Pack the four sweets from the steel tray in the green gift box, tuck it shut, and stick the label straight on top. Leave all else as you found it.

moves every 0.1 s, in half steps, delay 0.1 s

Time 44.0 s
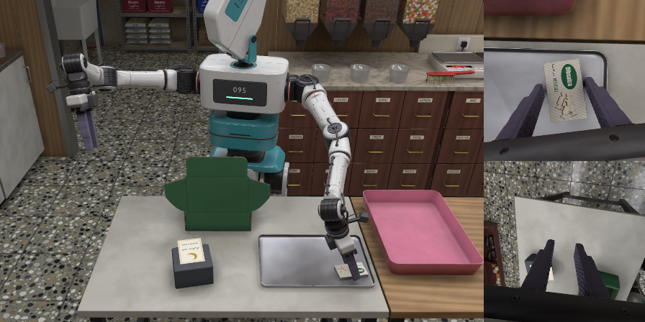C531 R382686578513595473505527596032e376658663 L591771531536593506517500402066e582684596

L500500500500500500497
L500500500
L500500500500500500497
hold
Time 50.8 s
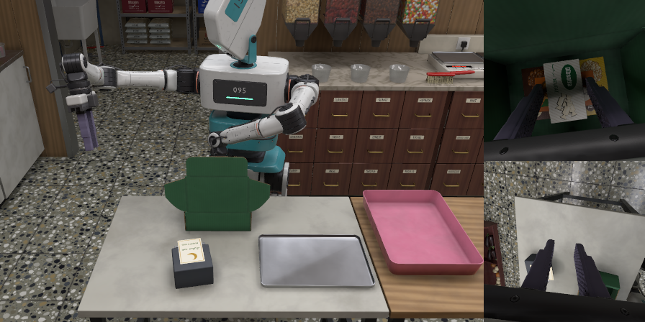C531 R382686578513595473505527596032e376658663 L481764600500593464400500500069e542668596

hold
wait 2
L501492502
L499484502
L499476504
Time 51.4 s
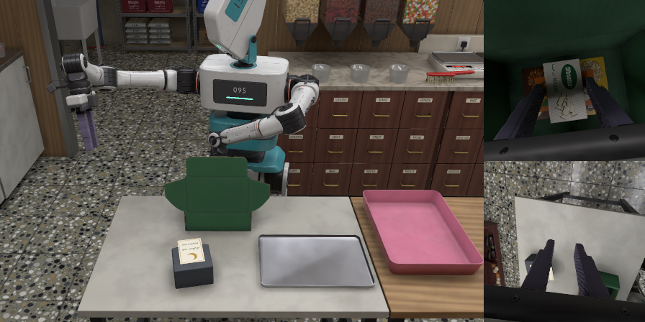C531 R382686578513595473505527596032e376658663 L481764600500593464400500500069e542668596

L500466508500500500463
L501444512
L503428516
L514424519
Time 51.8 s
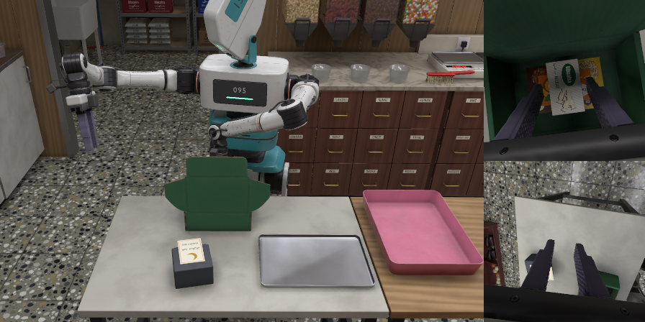C531 R382686578513595473505527596032e376658663 L481755602500593464400500500069e543663596

L525428520
L525446515
L519466509
L509484503
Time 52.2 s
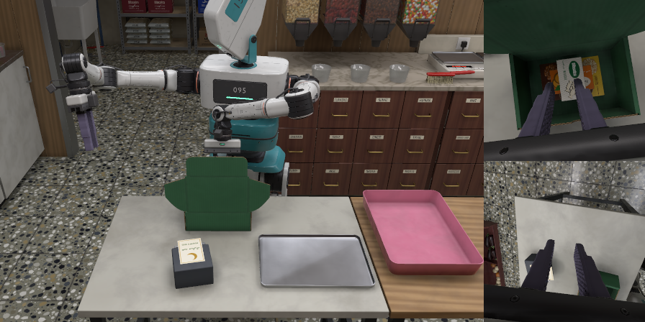C531 R382686578513595473505527596032e376658663 L486740606500593463400500500032e548654596

hold
L500500500
hold
B500500501
B500500507
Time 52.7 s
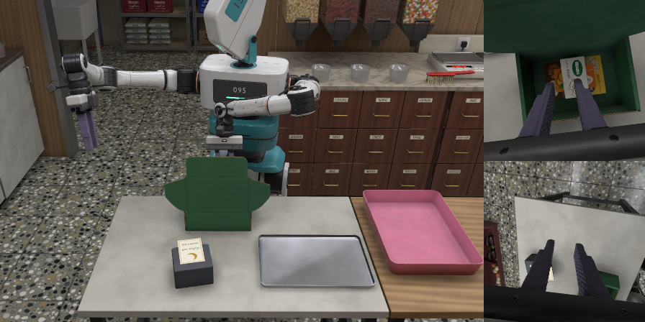C531 R382686578513595473505527596032e376658663 L487738607500593464400500500032e549653596

B500500520
R501500498 L502500499 B500500534
R503500497 B500500546
B500500557
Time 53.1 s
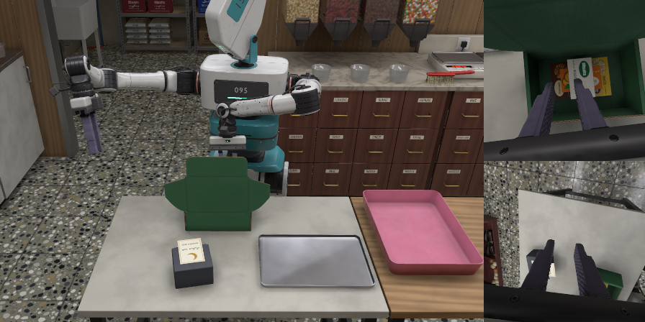C531 R389686571515595473500527596032e378658655 L492738606502593464400500494032e555653599

R502500499 L502500499 B500500565
B500500570
R502500499 B500500571
R502500499 B500500571
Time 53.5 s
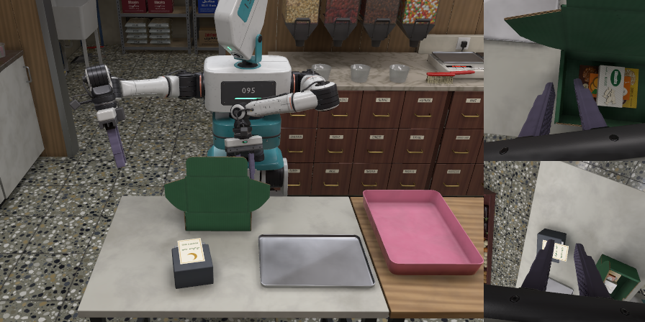C531 R416686550519595477481527595032e388658630 L510738604509593465403500475032e573653610

B500500567
B500500561
B500500552
R498500501 B500500541
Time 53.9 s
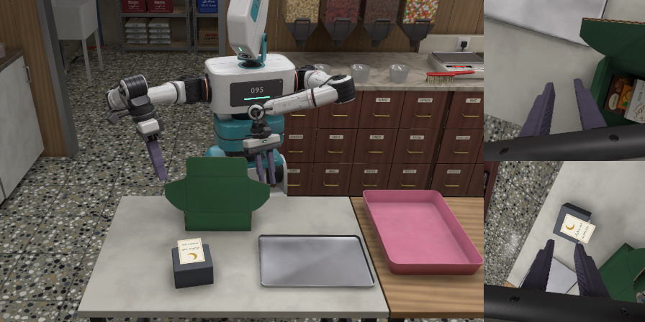C531 R448686534523595482462526589032e404658607 L528738606516593467410500456032e589653625

R496500501 L498500501 B500500528
B500500514
R496500501 L498500499 B496500503
L498500499 B485500499
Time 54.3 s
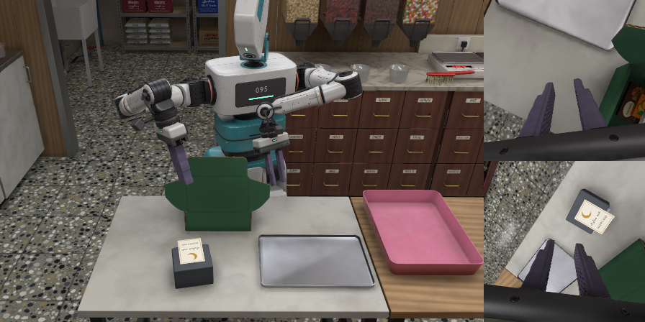C531 R463686530525595484454526585032e412658598 L536738609519593469415500448032e595653633

R497498503 B471500499
B458500500
B449500500
B443500500
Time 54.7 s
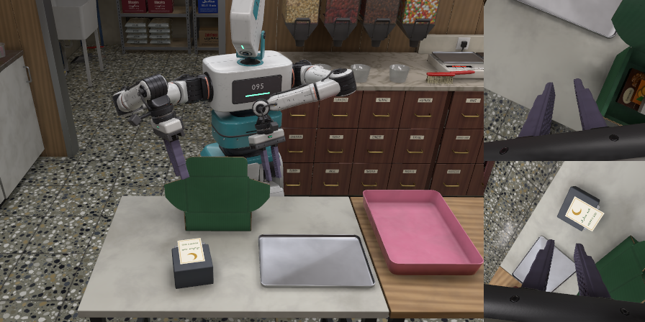C531 R458686540525595484454526585032e408658609 L532738619519593469415500448032e590653643

B442500500
B444500500
B450500499
B460500499
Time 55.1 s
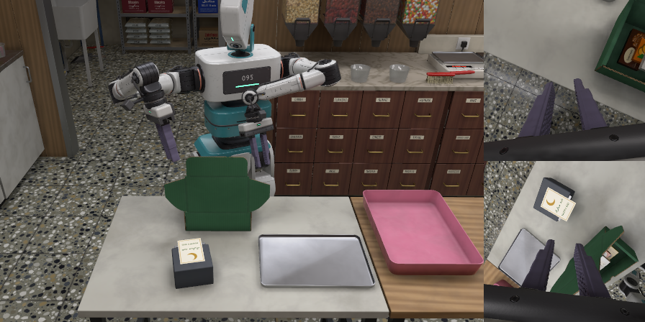C531 R448686565525595483454527585032e398658633 L523738643519593469415500448032e581653667

B472500500
B486500500
B497500495
B502500483
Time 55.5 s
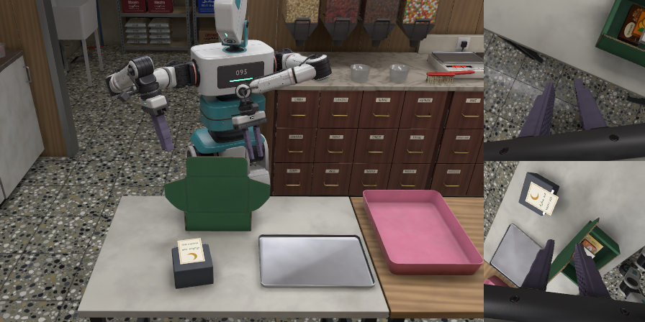C531 R443686578525595483454527585032e393658645 L518738656519593469415500448032e576653680

B502500466
R494498502 B500500451
L496498501 B499500440
B499500435
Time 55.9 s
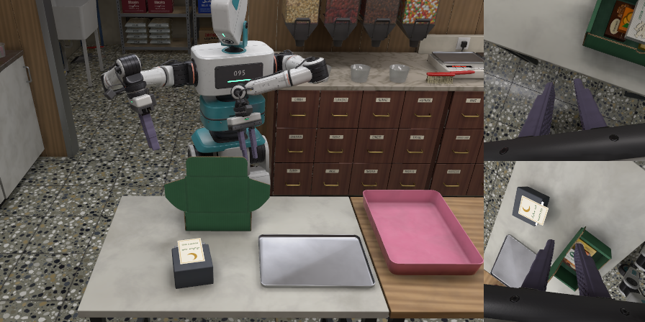C531 R428686582523595481463527589032e385658654 L510738653516593467410500456032e570653671

R500500500 B500500435
B500500440
B500500449
B500500463
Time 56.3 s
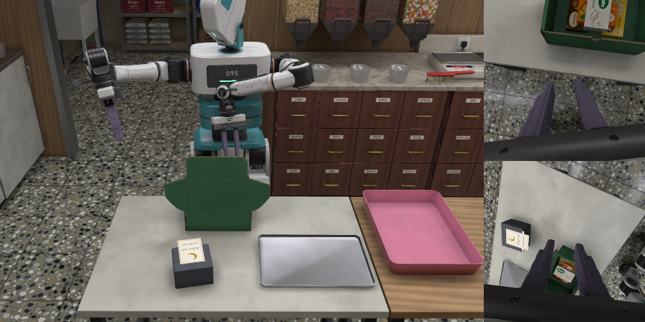C531 R398686597519595477481527594032e370658677 L492738651509593465403500475032e555653657

B500500479
R503502497 L502502499
R505500496
L502500499
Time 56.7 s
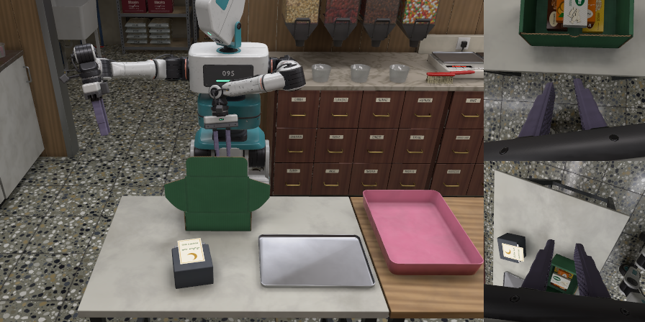C531 R387686604518595475488527596032e365658686 L485738651507593464402500482032e548653652

R500500500
hold
hold
hold
R511514495501500498500 L505496490502494501500
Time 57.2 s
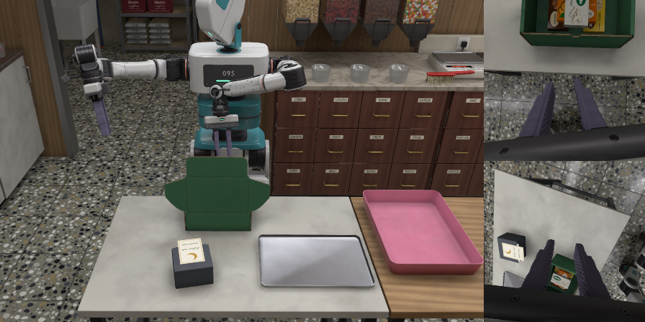C531 R388686604518595476488527596032e366658685 L485738651507593464402500482032e549653652

R521530487502500493500 L512490478504486505500
R533552478502500487500 L520482463507478510500
R545568468501502483500 L524474449510472512500
R558576462505502482500 L528468440510466514500
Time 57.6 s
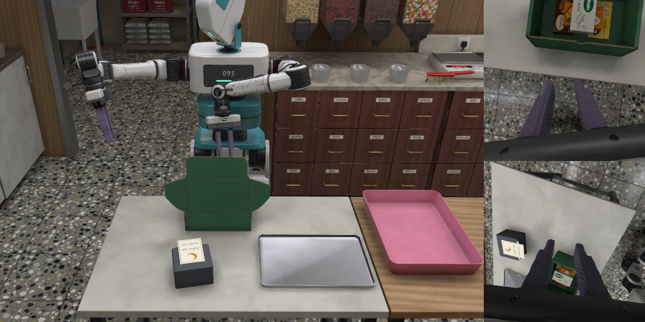C531 R392693601523595477489526596032e366661684 L488736646506594468404497472032e555653652

R563578460513502481500 L527464436511462516500
R566578464520504484500 L528464433511460516500
R568576467523506485500 L528466433513460517500
R564578471523506485500e558524443 L531470435513462517500
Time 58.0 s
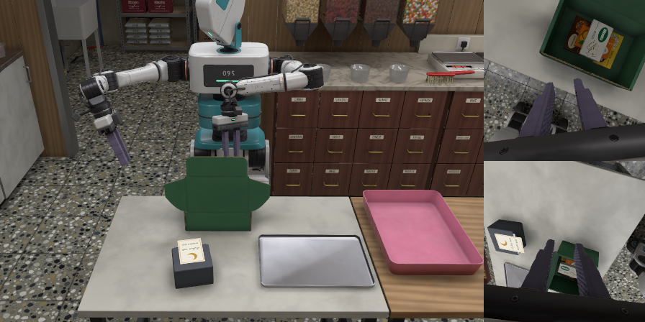C531 R406710593535592485495518598032e373668675 L494728632503597478416490446032e566653654

R560580472518506484500e560526449 L535476435513462517500
R559574474514504485500 L538480437515462516500
R559568480509502487500 L540482438515464516500
R550548487505502490500 L546482438515464516500e523504508
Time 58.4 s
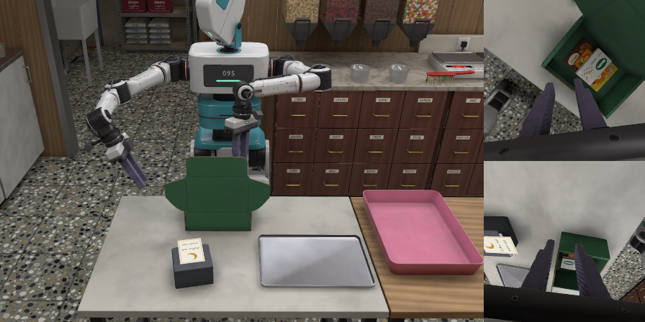C531 R420727587546589498499503600032e387674663 L502722618495599489438488423032e574656655

R536526494503502495500 L550482437515464516500
R520508496 L552482437513466515500
L557482437512466513500
L557482437510466514500
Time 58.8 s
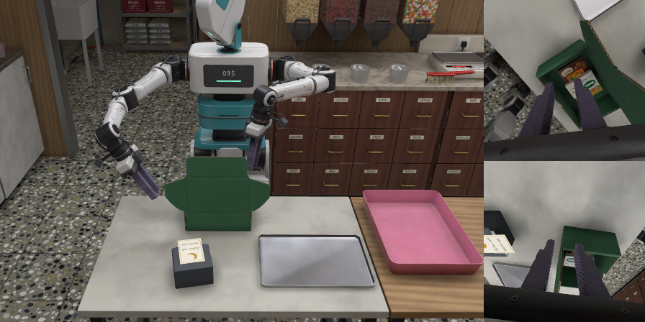C531 R428734585550587500501500600032e393678660 L512718604484599498462492408032e578658656

L552480437508468514500
L545484441508468512500
L533492449507472510500
L516506462504478507500
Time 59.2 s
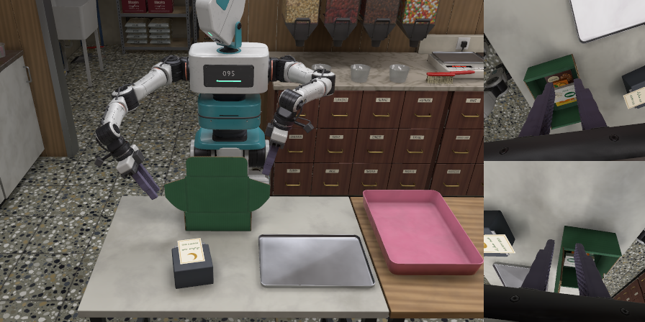C531 R428734585550587500501500600032e393678660 L524714590473596501487498401032e576659655

L499514477502486506500
L495512491501494502500
L497504497500498500500
hold
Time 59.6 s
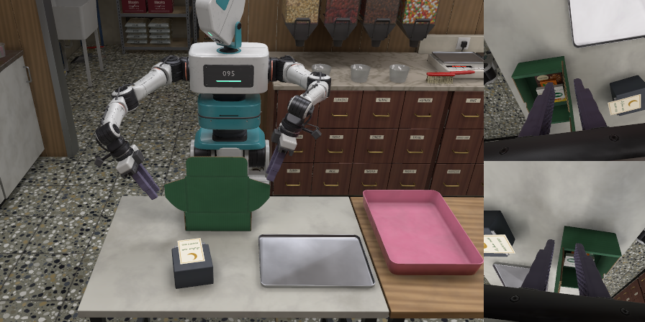C531 R428734585550587500501500600032e393678660 L526716585469595501499500400032e573662654

hold
R511504503 L494510502
R525506505 L486522502
R538510501 L475536501e493512496
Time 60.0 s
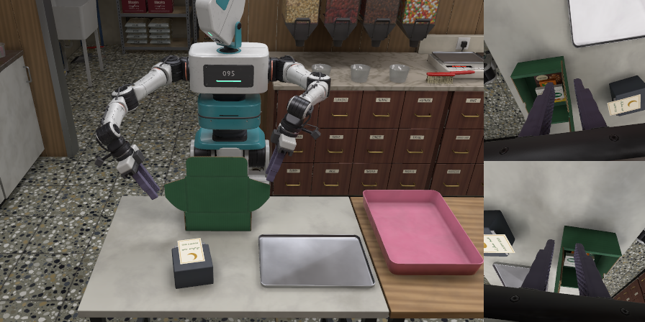C531 R429735585550587500500500600032e392678660 L525717584469595500499500400032e573662654

R548512498 L469544501e488514493
R544512500 L473540500
R531508499 L481528499
R517502501 L490514501
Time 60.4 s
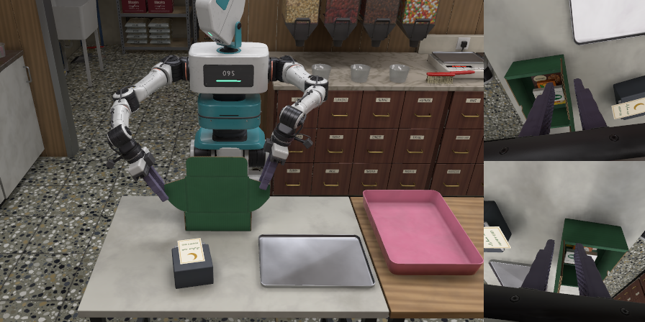C531 R438737585550587500501500600032e394680660 L519726585469595501499500400032e570665653

R504500501
hold
R500500500500500500468 L500498500500500500468
R500500500
hold
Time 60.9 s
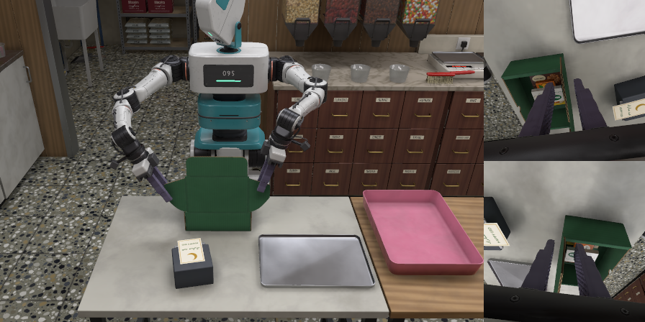C531 R440737585550587500501500600032e394680660 L518727585469595500499500400032e570666653

hold
hold
hold
hold
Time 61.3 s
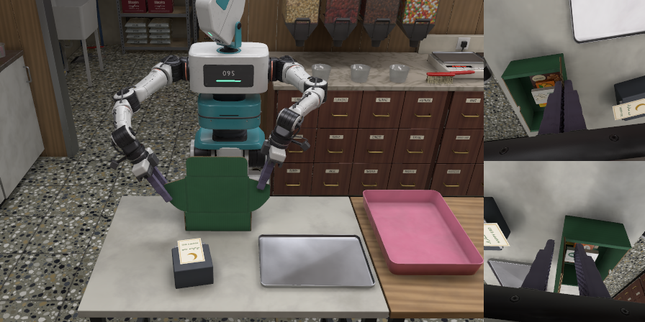C531 R440737585550587500501500600032e394680660 L518727585469595500499500400002e570666653

hold
hold
hold
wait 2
R499500502500506500500 L501500502500496500500
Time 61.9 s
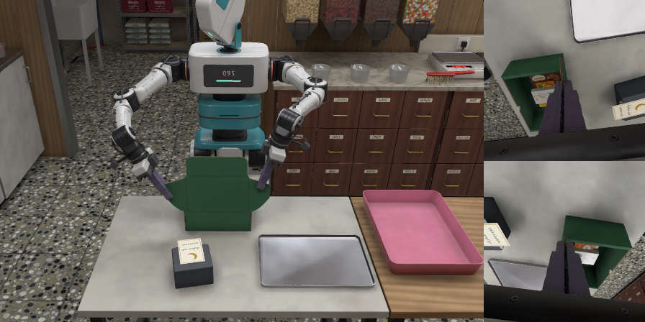C531 R440737585550587499501500600002e394680660 L518727585469595500499500400002e570666653

R500500506500512500500 L501500504500488500500
R501500510500522500500 L500500506500478500500
R503500516500532500500e444498535 L499500511500468500500
R504500520500540500500 L498500515500460500500
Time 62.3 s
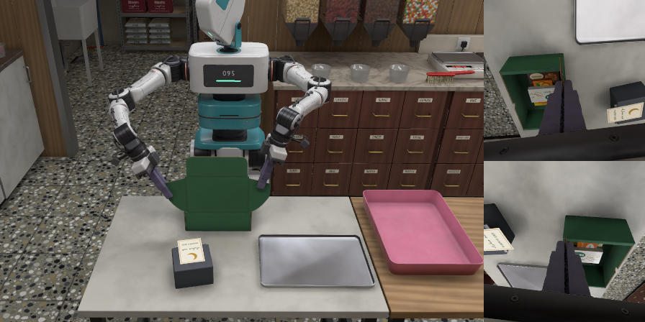C531 R440737587549587493514500599002e389681663 L518727586469595496512500401002e574666654

R505500524502546499500 L496500516502454499500e537484518
R509500524502550499500 L494500516502450499500
R511500524502550499500 L492500517502448499500
R513500523502550499500 L492500515502448499500
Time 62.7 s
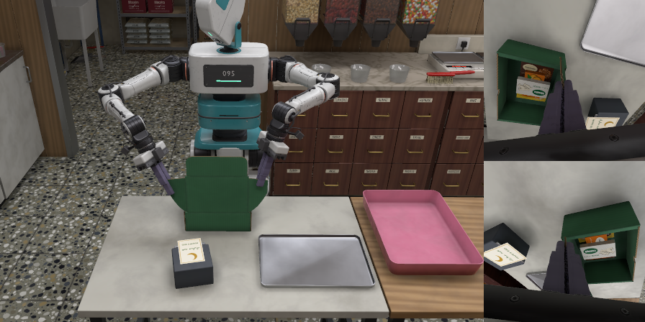C531 R442737592544586475548501588002e376680673 L517727589472595485546499411002e582663657

R516500520502550499500 L489500514502448499500
R518500520502550499500 L489500514502448499500
R520500517502550499500 L487500512502448499500e489476499
R521500515502550499500 L486500510502448501500e482476495
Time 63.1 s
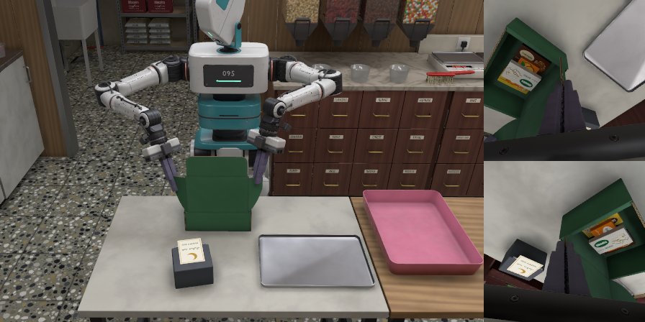C531 R445737596531586460578501563002e372679677 L514727592480595475576499436002e584660659

R522500512502550499500 L486500508502450501500e477482492
R524500510502550499500 L484500509502450499500e470484490
R524500510502550499500 L484500509502448499500e466484489
R524504510496550499500 L483502511496450501500e471484492
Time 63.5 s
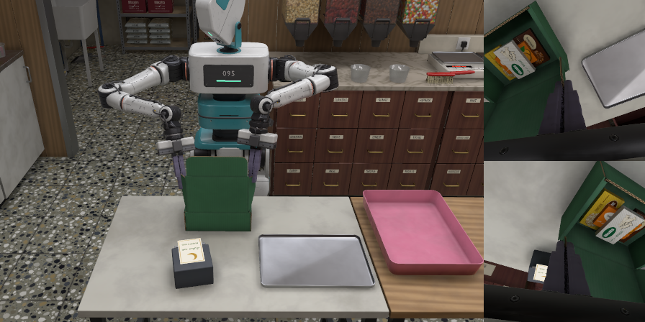C531 R450737599514586451596500528002e376679672 L511727594491595470595500470002e580655657

R524508510489548499500 L483506513490452501500
R522514512480544497500 L485510519480456504500
R519518513474536497500 L488514524472462504500
R511522516466520498500 L495520531466478504500
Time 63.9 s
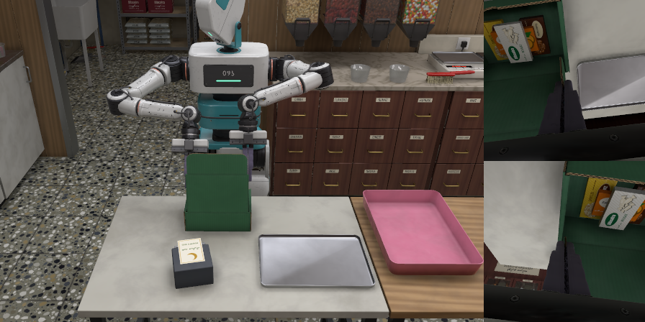C531 R455739601496579439600499492002e386683665 L508729598502590457600500505002e574652656

R503528516462506499500e501540510 L500524534461492501500
R499528517461500501500e498540513 L501528533461498501500
R498528515463500501500e504544513 L500528529463500501500
R500524508467500501500 L501526523469500501500
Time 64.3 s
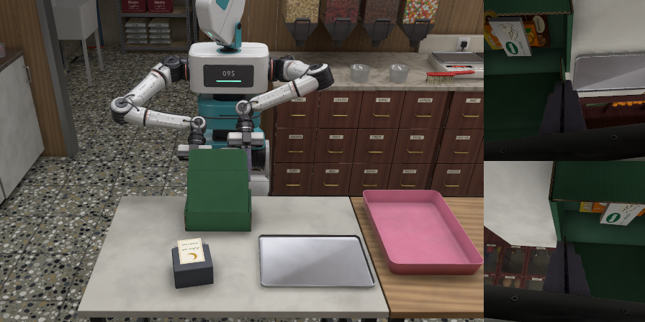C531 R456745605493556418599495488002e387692667 L507734605503572431599505510002e574654656

R500520506475502501500 L499520517475498501500e478526488
R501514504484502501500 L499514511484498501500e481518491
R501508502492500500500 L498508507492500500522
hold
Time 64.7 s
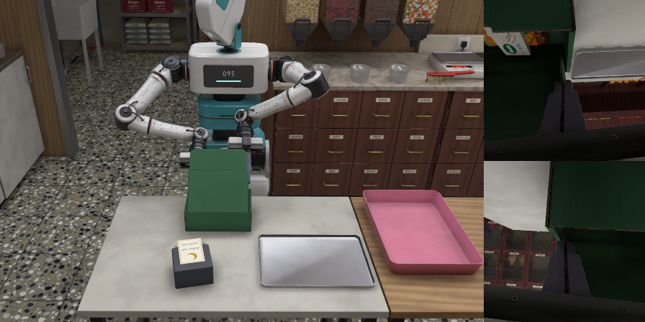C531 R456749606493541409599493489002e389700669 L507738608503559419599507509002e569660653

R500502500500500500500 L498500501500500500500
L498500501
hold
hold
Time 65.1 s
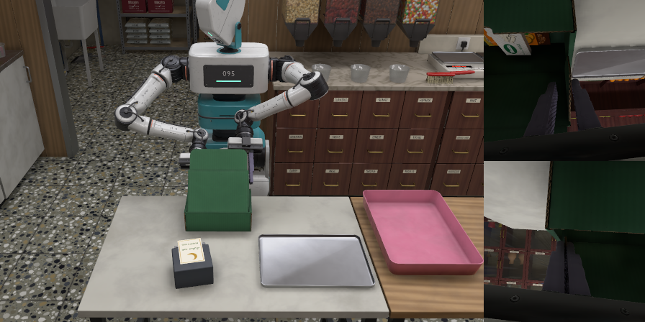C531 R456749606493540409599493489002e389701669 L507738608503558419599507509024e569661653

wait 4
L502500499
hold
L502502499
hold
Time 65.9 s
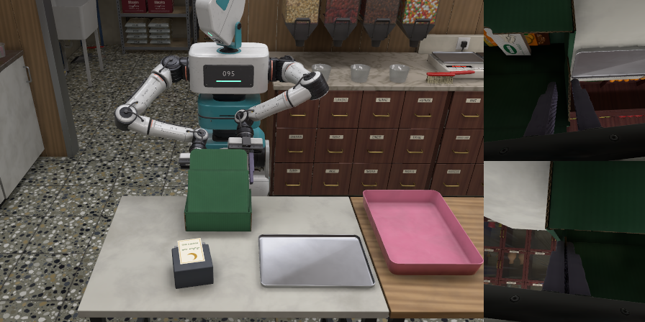C531 R456749606493540409599493489002e389701669 L507738608503558419599507509024e569661653

hold
L500494506
L502486514
L504474528
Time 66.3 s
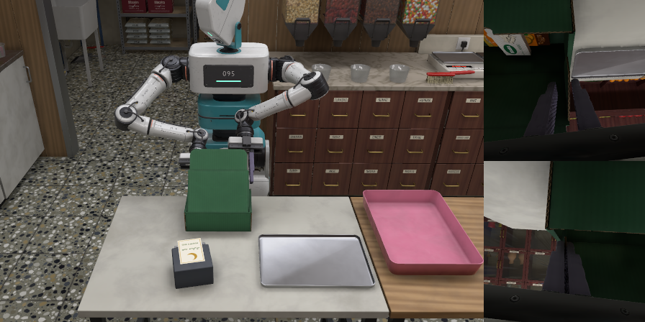C531 R456749606493540409599493490002e389701669 L507737609503558419599507509024e569660653

L502466543501502498500e501474504
L488466550511508486500e484462503
L472472548520512477500e465458502
L465472544525514472500e461452503
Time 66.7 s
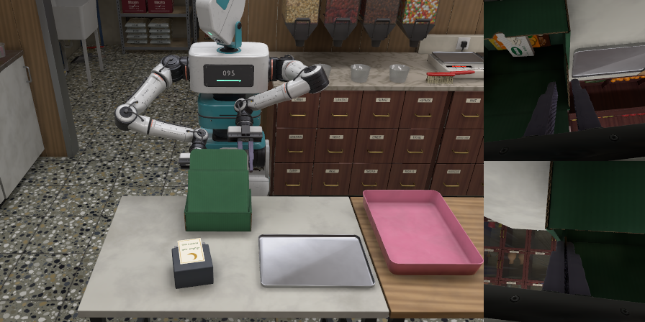C531 R456749606493540409599493489002e389700669 L506730619504562422600500505024e569655654

L464466540527516471500
L465456536526518474500
L469450530524520476500
L477444521521524479500
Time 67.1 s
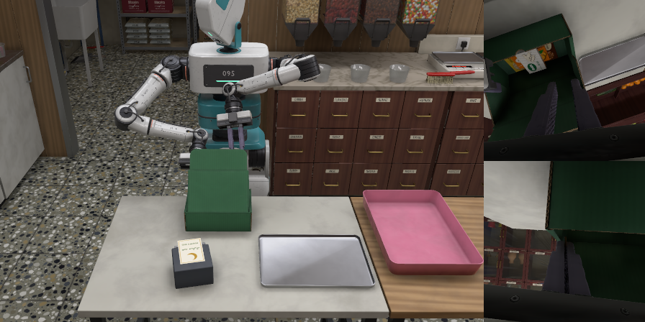C531 R456749606493540408599493490002e389701669 L498722627509575434597480490024e561645655

L483438513517528480532
L490436503513532481500
L495438491510534485500
L501444481506536486500
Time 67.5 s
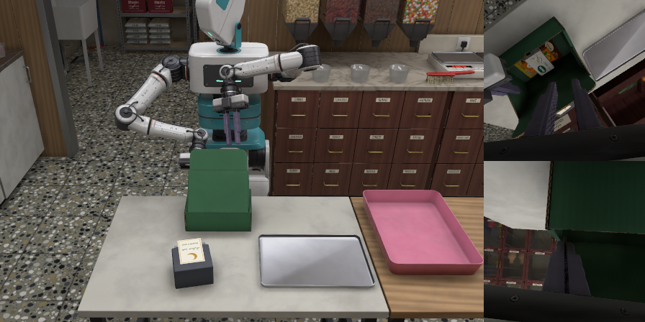C531 R456749606493540408599493490002e389701669 L495708629506581442588469466024e562637659

L505452475502538487500e537484518
L504462470502538487500
L502470464502538485500
L498482459502538485500
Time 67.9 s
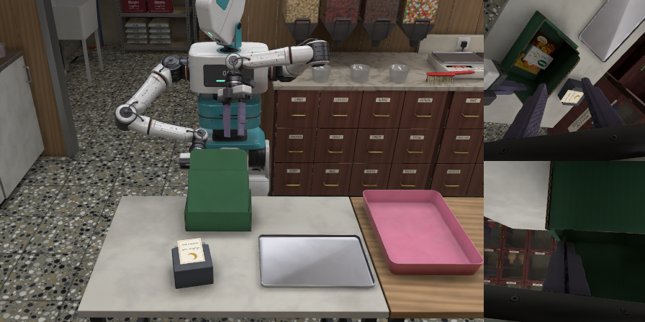C531 R456749606493540409599493490002e389701669 L495698624498583444571462441056e570633663

L496494457501538483500
L493506456503538482500
L489514457505536482500
L484522459506536479500
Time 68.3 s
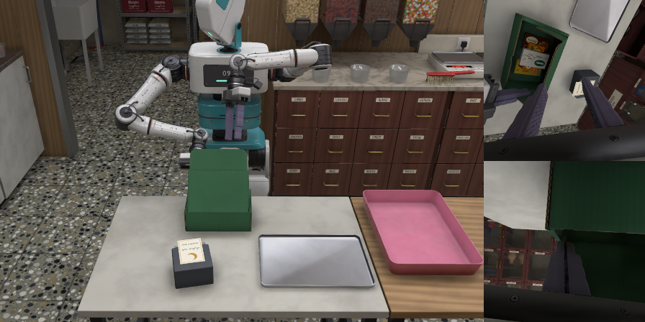C531 R456749606493540409599493490002e389701669 L494697614493585448546456423056e573636662

L478528461510534478500
L475532464512532478500
L474532468512532478500e447514482
L475524480510530478500e449508488
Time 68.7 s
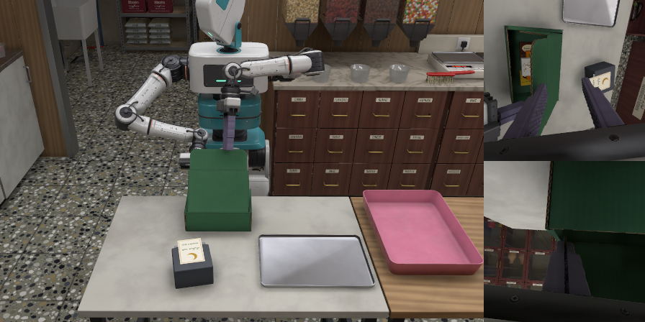C531 R456749606493540409599493489002e389701669 L489703606496590457517458411056e566641658

L477518494509524483500e456506492
L488526522505514490500
L499536544
L502542543
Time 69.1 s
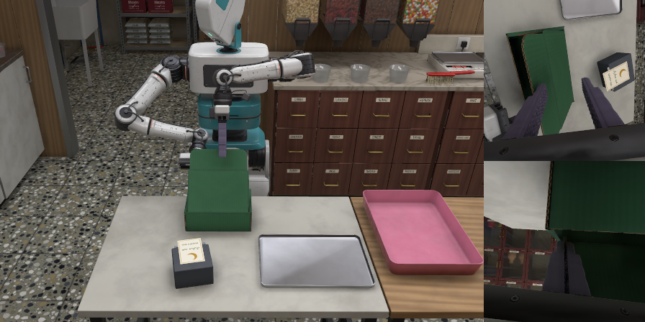C531 R456749606493540408599493490002e389701669 L485709608500593463499463407055e557642656

R500500500 L502548535
L501554523
L501556512
L502556499508500498500
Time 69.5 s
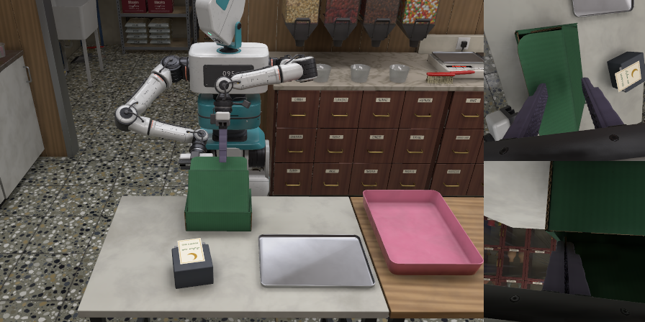C531 R457749606493539408599493490002e389701669 L486719613499592462499462408055e559645655

L501556489512500499500e489526491
L501550481521500500500
L501544477529500500500
L501536475531500499500
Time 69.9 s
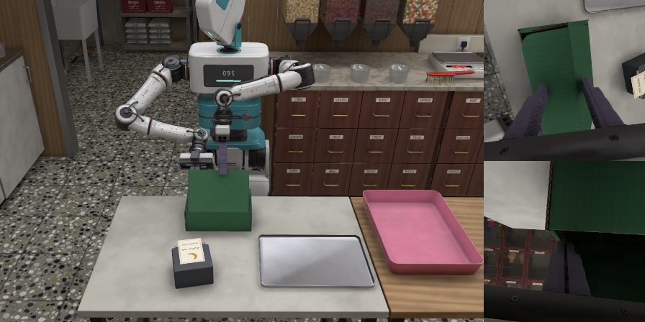C531 R457749606493539408599493490002e389701669 L486729610500596473499473404055e557651653

R499500498502500499516 L501528475527498500500
L501520481519498501500
L500514487513500500500
hold
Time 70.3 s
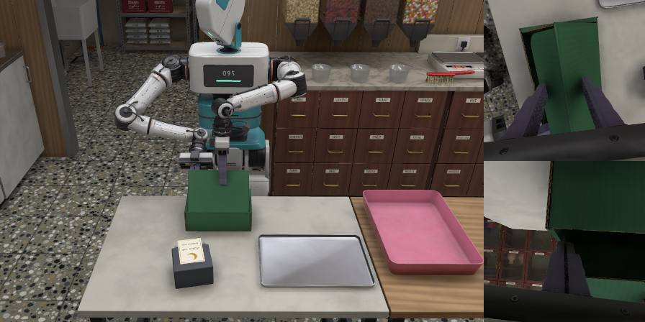C531 R456749606493540409599493490002e389700669 L486733607500600492499492400056e550659651

hold
L501508496
hold
hold
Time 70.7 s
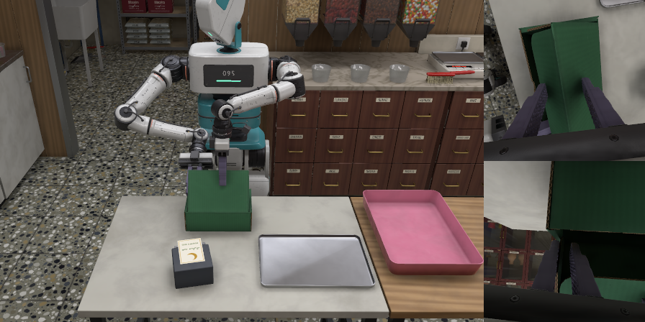C531 R456749606493540409599493489018e389700669 L486734606500600493499493400056e549660651

hold
R500498508
R498496521
R497494538
R494492550500500500518e495502506 L501506498
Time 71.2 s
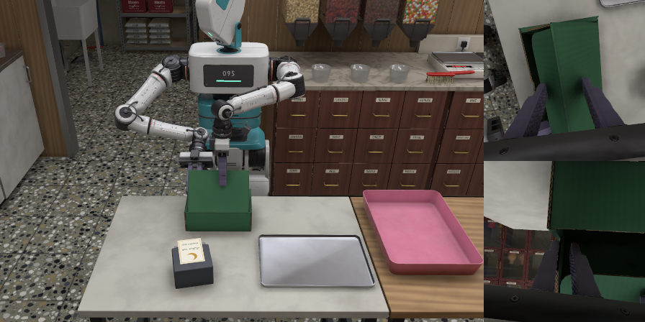C531 R456748608493540409599493490018e388701670 L486734606500600493499493400056e549660651

R485490548 L502508499494500500500
R468490541 L501514504487500500500
R440496522 L502520508479498500500
R417502502e426464551 L501524512473498500500
